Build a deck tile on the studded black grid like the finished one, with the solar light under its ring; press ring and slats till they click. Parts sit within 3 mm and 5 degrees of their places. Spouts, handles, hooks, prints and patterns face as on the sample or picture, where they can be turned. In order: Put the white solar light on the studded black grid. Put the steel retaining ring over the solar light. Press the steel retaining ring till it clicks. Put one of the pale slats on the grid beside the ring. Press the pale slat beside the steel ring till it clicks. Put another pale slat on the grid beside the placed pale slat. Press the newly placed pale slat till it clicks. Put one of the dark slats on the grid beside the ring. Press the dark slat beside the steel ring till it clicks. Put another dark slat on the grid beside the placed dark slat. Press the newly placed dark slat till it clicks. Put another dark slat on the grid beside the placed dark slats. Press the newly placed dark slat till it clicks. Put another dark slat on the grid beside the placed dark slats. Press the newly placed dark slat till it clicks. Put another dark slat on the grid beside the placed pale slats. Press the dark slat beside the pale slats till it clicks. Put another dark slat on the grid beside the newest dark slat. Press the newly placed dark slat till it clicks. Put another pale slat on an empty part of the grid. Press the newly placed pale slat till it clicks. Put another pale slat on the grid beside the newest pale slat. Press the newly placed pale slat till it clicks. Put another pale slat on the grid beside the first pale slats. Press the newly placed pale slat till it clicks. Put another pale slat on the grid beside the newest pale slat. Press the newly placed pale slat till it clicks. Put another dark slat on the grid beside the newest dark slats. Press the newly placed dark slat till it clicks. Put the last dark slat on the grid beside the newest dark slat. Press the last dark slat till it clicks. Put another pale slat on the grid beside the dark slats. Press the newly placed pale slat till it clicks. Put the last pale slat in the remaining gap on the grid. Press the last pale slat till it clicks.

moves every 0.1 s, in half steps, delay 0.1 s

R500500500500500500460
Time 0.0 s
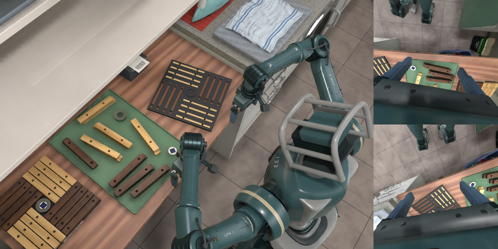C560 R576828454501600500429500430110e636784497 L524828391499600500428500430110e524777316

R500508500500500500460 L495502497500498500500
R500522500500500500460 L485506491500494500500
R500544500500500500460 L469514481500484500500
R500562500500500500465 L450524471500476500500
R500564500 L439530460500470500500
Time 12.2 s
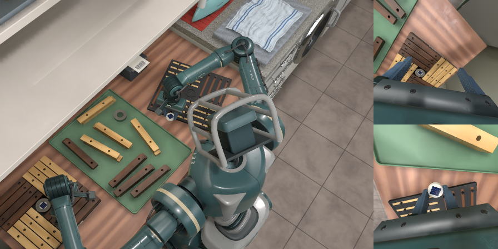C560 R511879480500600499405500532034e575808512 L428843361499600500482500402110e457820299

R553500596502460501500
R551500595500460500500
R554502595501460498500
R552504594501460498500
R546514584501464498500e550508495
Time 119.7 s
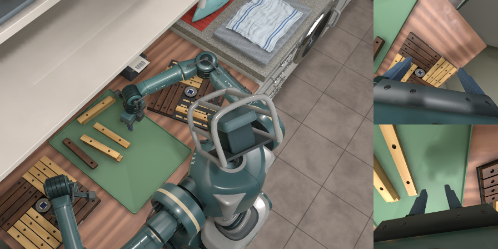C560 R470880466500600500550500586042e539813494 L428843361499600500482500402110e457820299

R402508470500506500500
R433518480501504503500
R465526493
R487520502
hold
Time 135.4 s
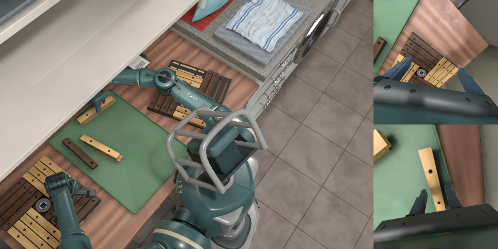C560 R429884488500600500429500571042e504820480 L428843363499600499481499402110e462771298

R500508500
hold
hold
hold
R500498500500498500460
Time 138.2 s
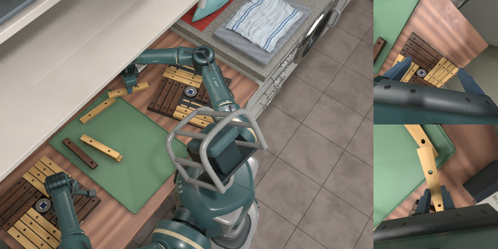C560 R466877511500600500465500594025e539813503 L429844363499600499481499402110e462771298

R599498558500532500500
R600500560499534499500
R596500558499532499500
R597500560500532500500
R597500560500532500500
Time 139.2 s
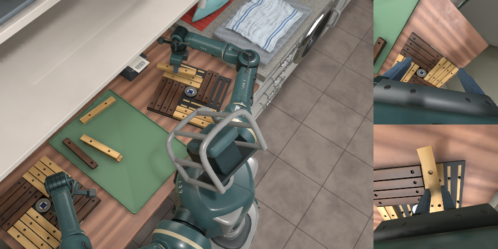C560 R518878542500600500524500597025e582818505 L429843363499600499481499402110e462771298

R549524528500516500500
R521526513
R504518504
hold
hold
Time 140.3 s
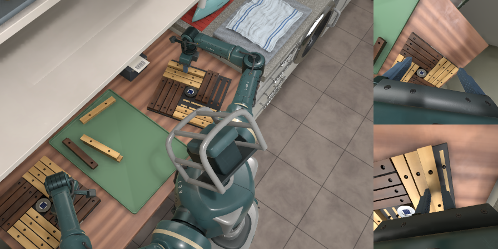C560 R527885547500600500535500594025e588820504 L429843363499600499481499402110e462771298

R500510500
R500506500
hold
hold
hold
R500500500500500500510
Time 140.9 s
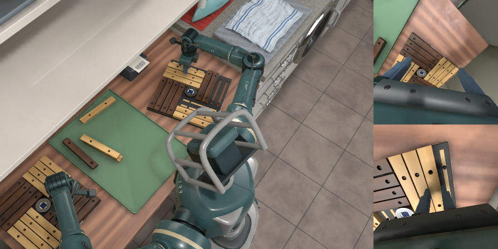C560 R527887547500600500535500594025e588820504 L428843363499600499481499402110e462771298

R500500500500500500508
hold
hold
R500496500
R500492500
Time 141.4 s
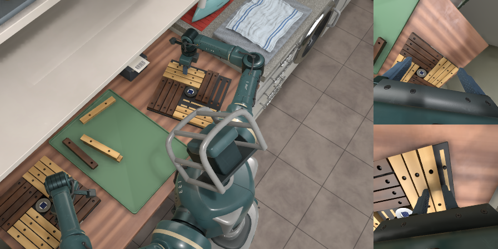C560 R527887547500600500535500594033e588820504 L428843363499600499481499402110e462771298

R500492500500500500480
hold
hold
hold
R500504500
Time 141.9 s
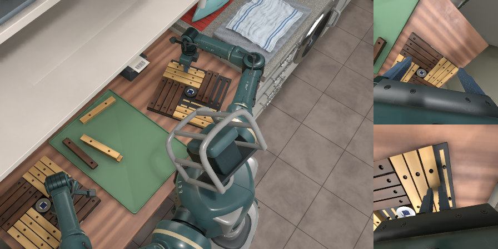C560 R527885547500600500535500594013e588820504 L428843363499600499481499402110e462771298

R500510500
R500516500
R500520500
R500526500
R500532500
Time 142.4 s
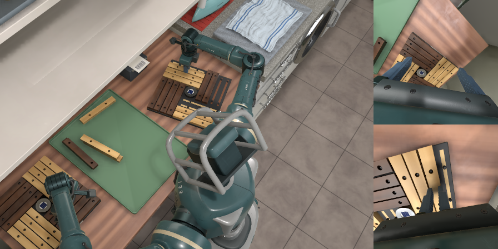C560 R527887547500600500535500594013e588820504 L429843363499600500480499402110e462771298

R500534500
hold
hold
R500518500
R497502500
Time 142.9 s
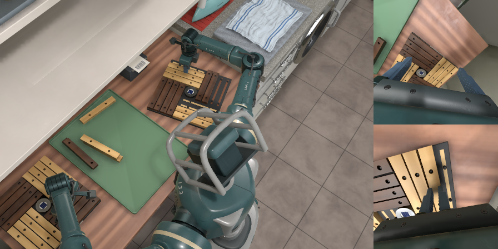C560 R527887547500600500535500594013e587820504 L429843362499600500480500402110e462771298

R482476490500494500500
R461454479501486501529
R435458463501478501500e471486508
R415482451500472500500e450484511
R406498446500468500500e439486511
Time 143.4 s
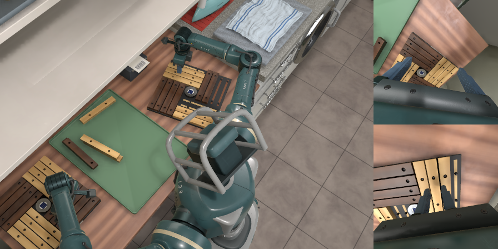C560 R517880541500600500523500597031e584819505 L429843363499600500481499402110e462771298

R404500445500468500500e436488511
R406498443500468500500e429488509
R404498442500466500500e428488505
R403502443500466500500
R404500445499468501500
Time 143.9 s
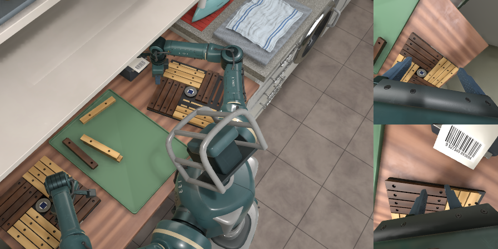C560 R492880526500600500493500600042e566815507 L429843363499600499481499402110e462771298

R406500446499468501500
R406500446500468500500
R403500443501466501500
R406500443501468501500
R406500443500468500500
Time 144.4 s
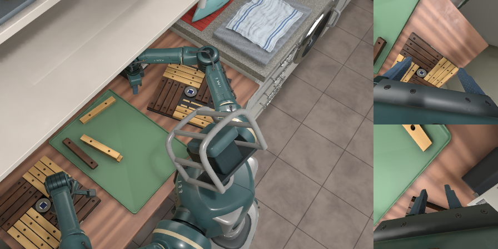C560 R467880511500600500464500593042e543815505 L428843363499600499481499402110e462771298

R404500445500468500500
R404500445500466500500e404498450
R404500445501466501500
R408502446501468501500
R419510452499472501500
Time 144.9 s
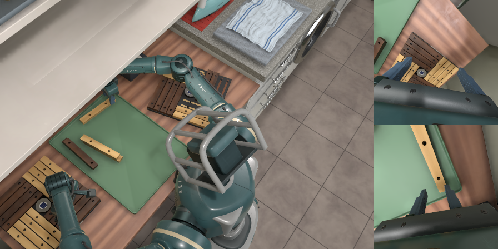C560 R442880496500600500438500579042e518815493 L428843363499600499481499402110e462771298

R444520467499482501500
R472524485501492501500
R490518495
hold
hold
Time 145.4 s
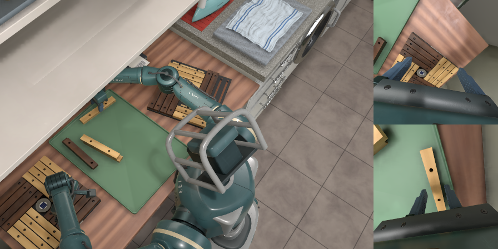C560 R431884490500600500429500571042e506819482 L429843363499600499480499402110e462771298

hold
R500510503500498500500
R500522503
R500528500
R500526500
R501516501
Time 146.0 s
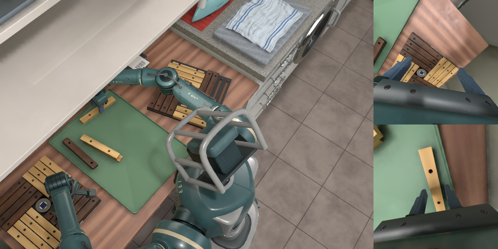C560 R431888491500600500429500570042e505821481 L428843363499600499481499402110e462771298

R501508501
hold
hold
R500500500500500500460
R500500500500500500460
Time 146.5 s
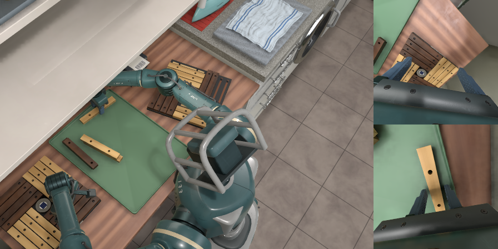C560 R432890491500600500429500570042e505822481 L428843363499600499481499402110e462771298

R500500500500500500463
hold
hold
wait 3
R500488500
R501472501
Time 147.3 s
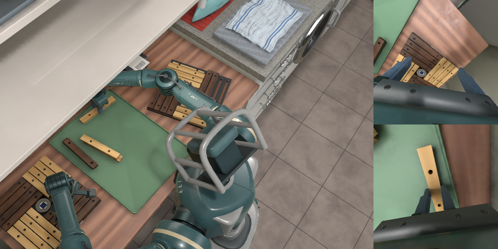C560 R432890491500600500429500570025e505822481 L428843363499600499481499402110e462771298

R508450506500504500500
R524440513500508500500
R547450530499516501500
R571470546497524500500
R586488557499528499500
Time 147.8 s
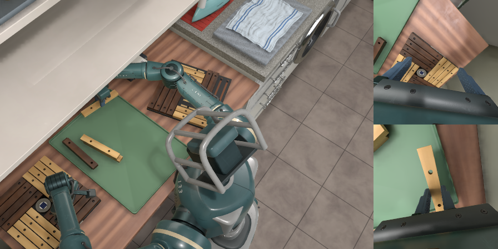C560 R436879494499600501433499574025e512816488 L428843363499600499481499402110e462771298

R593498558499530499500
R594500560500532500500
R593500561500532500500
R593500561499530499500
R593500561499530499500
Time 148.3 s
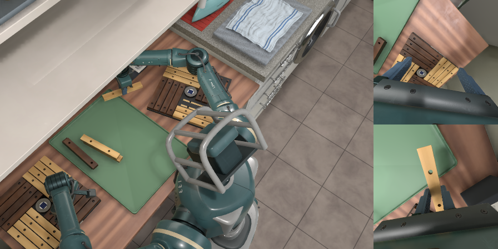C560 R460877509499600500456500590025e535814502 L429843363499600499481499402110e462771298

R591500560501532499500e584496520
R594500560501532499500e580496515
R593500558500530500500
R594500560499530499500
R593500561499530499500
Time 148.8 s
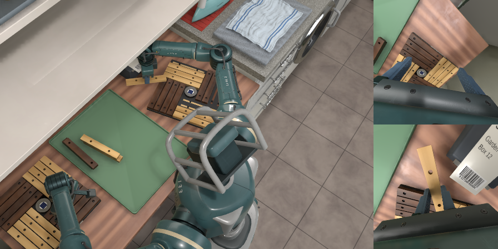C560 R485877525500600500483500599025e558814507 L428843363499600499481499402110e462771298

R593500561500532500500
R591500560500532500500
R591500560500530500500
R593500561500530500500
R591502560501530499500
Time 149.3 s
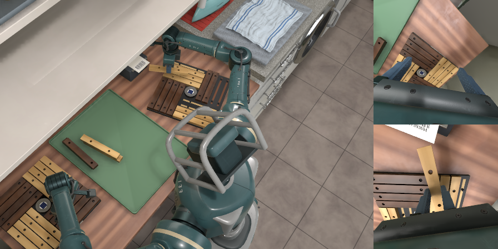C560 R509877541500600500511500599025e576816506 L429843363499600499481499402110e462771298

R585508555501530499500
R574516546500526500500
R547524530500516500500
R519526512
R503516503
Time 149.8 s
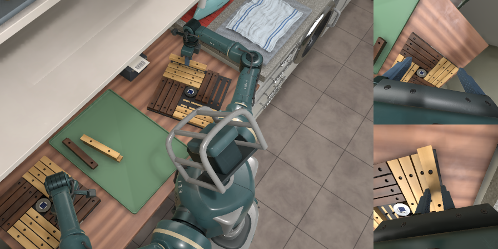C560 R529880554500600500534500594025e585818504 L429843363499600499481499402110e462771298

R500506500
hold
hold
R499504499
R500510497
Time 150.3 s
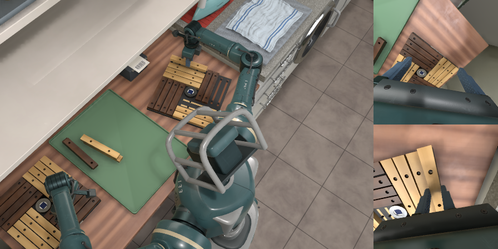C560 R529883554500600500534500594025e585819504 L428843363499600499481499402110e462771298

R500514497
R500514500
R500514500
R500512500
hold
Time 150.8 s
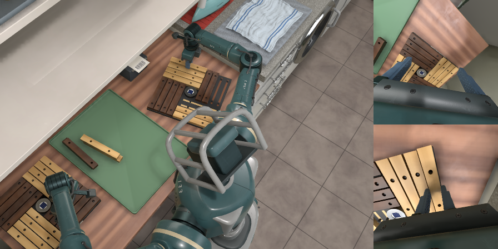C560 R529886554500600500534500594025e585819504 L428843363499600499481499402110e462771298

hold
R500500500
hold
R500500500500500500510
R500500500500500500508
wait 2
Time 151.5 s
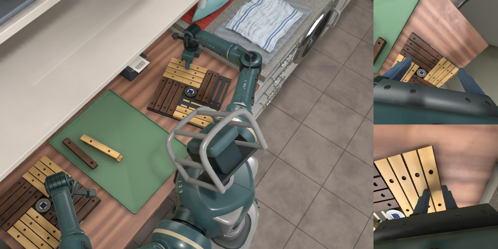C560 R529887554500600500534500594033e585819504 L428843363499600499481499402110e462771298

hold
R500496500
R500492500500500500480
hold
hold
hold
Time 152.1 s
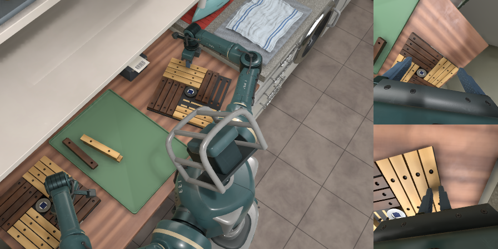C560 R529886554500600500534500594013e585819504 L428843363499600499481499402110e462771298

hold
R500506500
R500514500
R500520500
R500524500
R500530500
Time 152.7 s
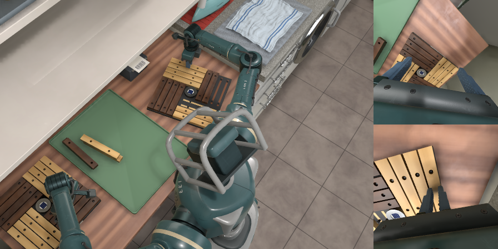C560 R529887554500600501534500594013e585819504 L429843363499600500480499402110e462771298

R501534501
R501536501
hold
hold
R501520501
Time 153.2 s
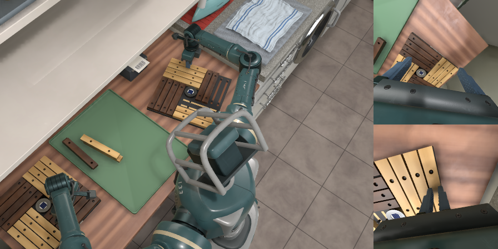C560 R529887554500600500534500594013e584819505 L429843362499600500480500402110e462771298

R499502499
R488476487500502500500
R471452469501504501529
R449456446501506501500
R433482429500506500500
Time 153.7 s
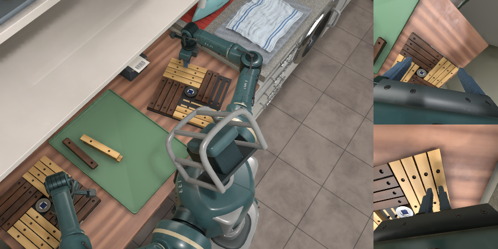C560 R525881550500600500536500593019e585819504 L428843363499600499481499402110e462771298

R425498420500506500500
R423500418500506500500e469490507 Le501500499
R423500418499508501500e459486509
R423498418499508501500
R426500418500508500500
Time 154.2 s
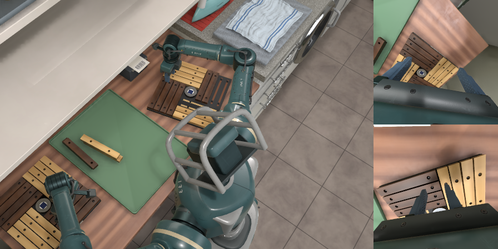C560 R506880528500600500542500591042e579817506 L429843363499600499481499402110e462771298

R423500418500506500500
R425500420499506501500
R423502418499508501500
R423500418500508500500
R423500418499506499500e420486493
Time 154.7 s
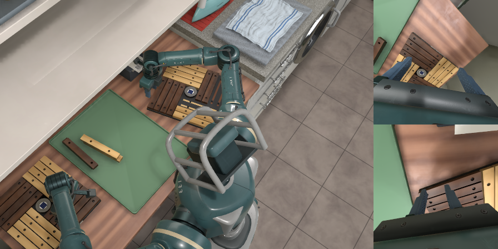C560 R486880507500600500548500588042e563815507 L429843363499600499481499402110e462771298

R425500420500506500500e418488489
R425500420500508500500e418488483
R425500417499508501500
R425500420499508501500
R425500420500506500500
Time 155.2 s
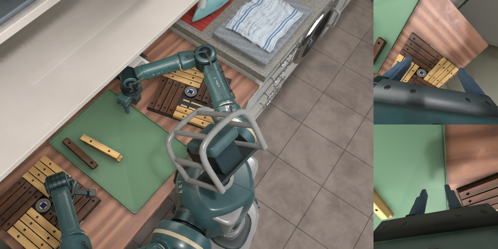C560 R466880485500600500553500585042e540812504 L428843363499600499481499402110e462771298

R425500420500506500500
R425498420500506500500
R426500418499508501500
R426500418500508503500
R425500420501506501500
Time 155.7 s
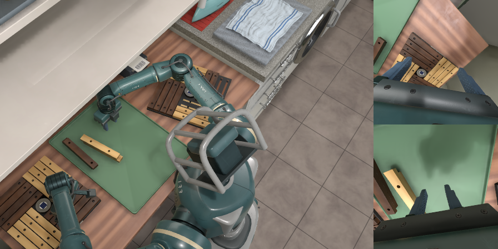C560 R446880464500600500559500581042e517813492 L428843363499600499481499402110e462771298

R425500420500506500500
R425500420500508500500
R426500421499508501500
R433502426500506503500
R451504445501504501500
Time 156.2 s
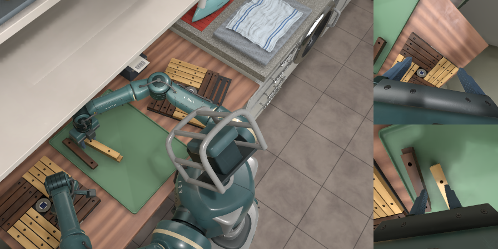C560 R427880442501600500564500577042e498815471 L428843363499600499481499402110e462771298

R469506466
R485504487
R494502497
hold
hold
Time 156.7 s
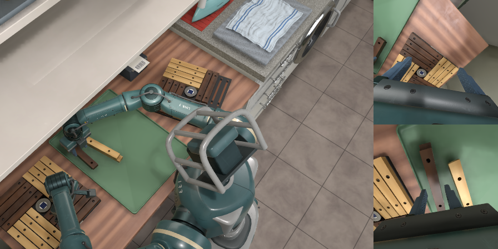C560 R421881436500600500565500576042e492817460 L429843363499600499480499402110e462771298

R500512500
R499524499
R500530497
R501526499
R500516500
R500508500
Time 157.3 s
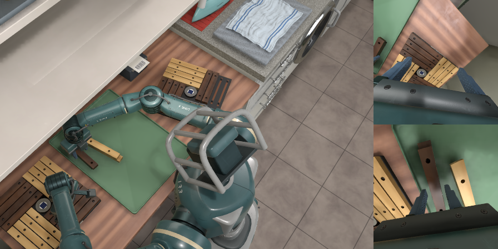C560 R421886436500600501565500576042e491820459 L428843363499600499481499402110e462771298

hold
hold
R500500500500500500460
R500500500500500500460
R500500500500500500461
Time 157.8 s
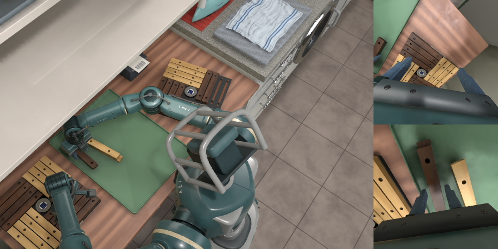C560 R421887436500600500565500576039e491820459 L428843363499600499481499402110e462771298

hold
hold
hold
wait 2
R500484500
R503470503
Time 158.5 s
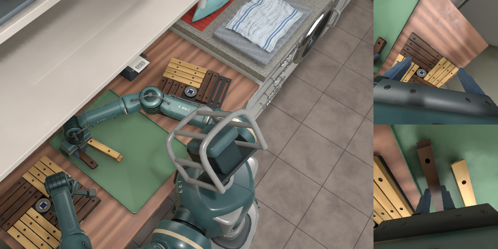C560 R421887436500600501565500576025e491820459 L428843363499600499481499402110e462771298

R522456515500506500500
R550456530500512500500e537456569
R575468548500518500500e552462591
R590486555499522499500e570474598
R599498558499526499500
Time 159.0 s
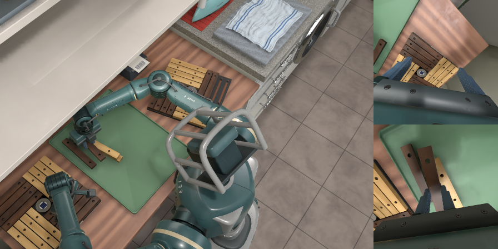C560 R432878443499600501572500570025e498813472 L429843363499600499480499402110e462771298

R601502561499526499500
R601500561499524499500
R600500563499524499500
R601502561499526499500
R601502561500526497500
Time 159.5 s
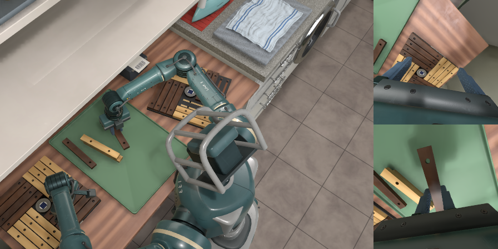C560 R458877459499600500586501552025e521809494 L428843363499600499481499402110e462771298

R600500563501526499500
R600500563500524500500
R601502561500524500500e612504529
R601502561500524497500
R599500561500526497500
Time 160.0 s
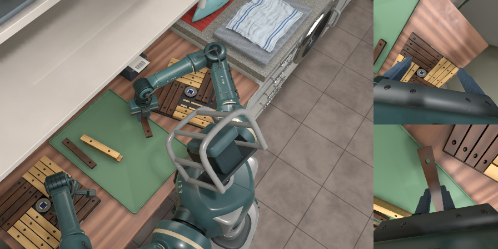C560 R485877475499600500595501531025e549811506 L428843363499600499480499402110e462771298

R599500561500524500500
R600500560500524500500
R601500561501524499500
R599500561500526497500
R599500561499526499500
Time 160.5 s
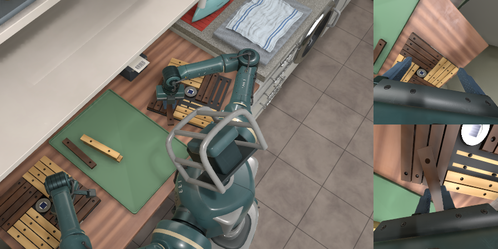C560 R511877491500600500600500509025e582817505 L429843363499600499481499402110e462771298

R600502560500524500500
R600502560501524499500e598538447
R599500561501524499500
R599500561500524500500
R600500560499524499500
